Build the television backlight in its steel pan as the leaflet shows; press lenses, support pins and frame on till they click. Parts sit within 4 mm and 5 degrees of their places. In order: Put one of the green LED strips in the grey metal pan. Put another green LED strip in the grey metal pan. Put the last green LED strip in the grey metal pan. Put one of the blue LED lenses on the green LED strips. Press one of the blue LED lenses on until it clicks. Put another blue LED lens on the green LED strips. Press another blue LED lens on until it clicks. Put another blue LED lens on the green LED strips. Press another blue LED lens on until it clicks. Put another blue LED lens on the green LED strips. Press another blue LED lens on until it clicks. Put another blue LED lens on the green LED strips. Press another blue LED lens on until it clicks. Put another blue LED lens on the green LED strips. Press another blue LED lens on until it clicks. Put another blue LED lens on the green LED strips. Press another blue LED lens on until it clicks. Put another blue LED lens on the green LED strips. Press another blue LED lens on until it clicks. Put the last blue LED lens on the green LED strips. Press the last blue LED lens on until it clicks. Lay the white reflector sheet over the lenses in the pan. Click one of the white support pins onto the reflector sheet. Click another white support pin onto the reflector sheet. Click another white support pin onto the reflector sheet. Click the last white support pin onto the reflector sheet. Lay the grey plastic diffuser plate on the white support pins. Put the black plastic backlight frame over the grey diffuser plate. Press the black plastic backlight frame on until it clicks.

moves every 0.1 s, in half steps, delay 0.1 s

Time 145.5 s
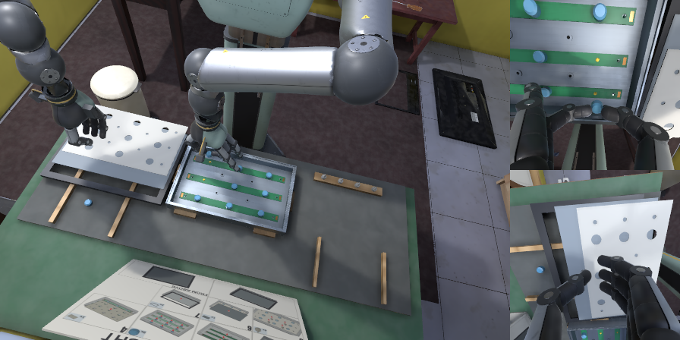C561 R410663359500600500521500598010t500485645i523513646m500513646r477513646e373563416 L487674358500600500403500524011t500517629i523414642m500488631r477418643e550571338

hold
hold
hold
L503518501
L502534499
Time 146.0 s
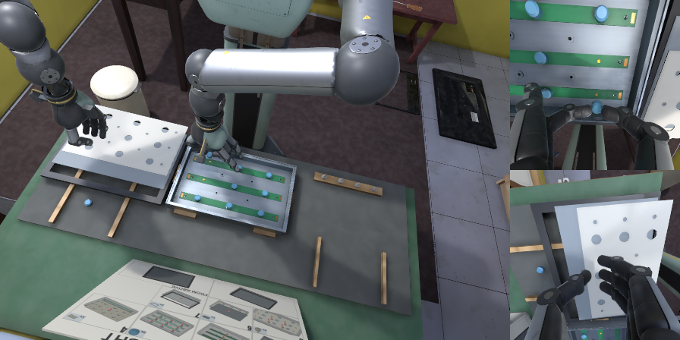C561 R410663359500600500521500598010t500485645i523513646m500513646r477513646e373563416 L487674358500600500403500524011t500517629i523414642m500488631r477418643e551572337

L502536499
L504528498
L503520501
L503516501
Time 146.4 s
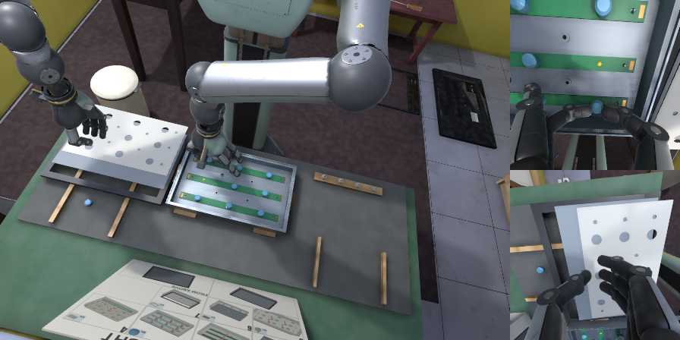C561 R410663359500600500521500598010t500485645i523513646m500513646r477513646e373563416 L487681357500600500403500523011t500517629i523414642m500488631r477418643e550576337

L503510501
hold
hold
Lt500498499i500499500m500504498
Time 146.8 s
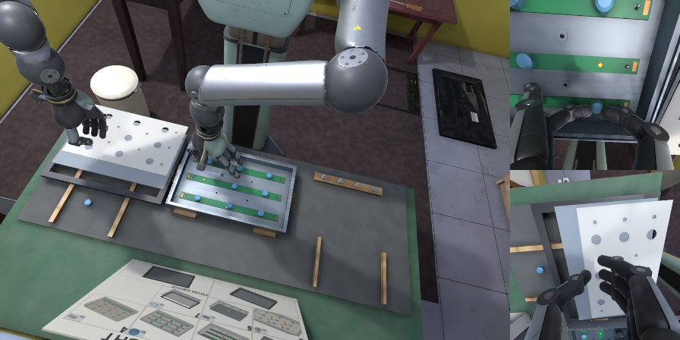C561 R410663359500600500521500598010t500485645i523513646m500513646r477513646e373563416 L487682357500600500403500523011t500517629i523413642m500488631r477417642e549577338

Lt500499500m500501500
Lt500501500m500499500
Li500502501
Lt500502500m500498500
